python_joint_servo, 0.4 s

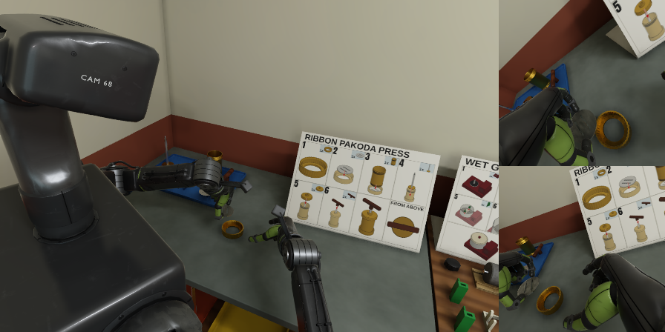R joints 35 18 -49 100 44 -46 62, 484 100 74, -13 81 -57, 99 16 0, 54, tips 15 0 125, 15 94 125, 6 44 74, -10 40 66, -21 39 59. L joints 42 46 -49 122 26 -106 80, 460 245 62, -1 0 -100, -85 -53 1, 32, tips 16 -15 109, 16 -79 109, 6 -45 66, -10 -41 58, -21 -41 53. Torso joints 429. Base. Camera -16 -346 669, 60 62 -50, 74 -67 5
right.servo_j([0.615, 0.313, -0.852, 1.744, 0.762, -0.803, 1.089])
right.gripper.move(0.054)
right.move_thumb(0.015, 0.000, 0.125)
right.move_index(0.015, 0.094, 0.125)
right.move_middle(0.006, 0.044, 0.074)
right.move_ring(-0.010, 0.040, 0.066)
right.move_little(-0.021, 0.039, 0.059)
left.servo_j([0.741, 0.794, -0.850, 2.123, 0.447, -1.853, 1.399])
left.gripper.move(0.032)
left.move_thumb(0.016, -0.015, 0.109)
left.move_index(0.016, -0.079, 0.109)
left.move_middle(0.006, -0.045, 0.066)
left.move_ring(-0.010, -0.041, 0.058)
left.move_little(-0.021, -0.041, 0.053)
torso.move(0.429)
base.move(0.000, 0.000, 0.000)

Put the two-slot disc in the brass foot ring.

right.servo_j([0.615, 0.312, -0.852, 1.745, 0.761, -0.803, 1.089])
right.move_index(0.015, 0.095, 0.125)
right.move_ring(-0.010, 0.040, 0.065)
left.servo_j([0.712, 0.771, -0.934, 2.118, 0.396, -1.732, 1.361])
left.gripper.move(0.017)
left.move_thumb(0.016, -0.018, 0.108)
left.move_index(0.016, -0.075, 0.108)
